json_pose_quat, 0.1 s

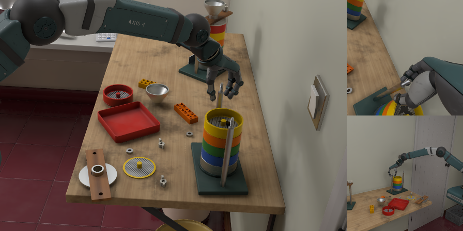R 614 490 196, 0 0 -100, 76 65 0, 33, tips 15 23 124, 21 70 126, 4 71 126. Base. Camera 654 -562 815, -13 82 -55, 98 19 5
{"arm": {"position": [0.614, 0.490, 0.196], "rotation": [0.002, -0.421, -0.907, 0.002], "gripper": 0.033, "thumb": [0.015, 0.023, 0.124], "index": [0.021, 0.070, 0.126], "middle": [0.004, 0.071, 0.126]}, "base": [0.000, 0.000, 0.000]}

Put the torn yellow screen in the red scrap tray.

{"arm": {"position": [0.626, 0.470, 0.199], "rotation": [0.001, -0.435, -0.901, 0.002], "index": [0.021, 0.069, 0.125], "middle": [0.004, 0.071, 0.125]}}
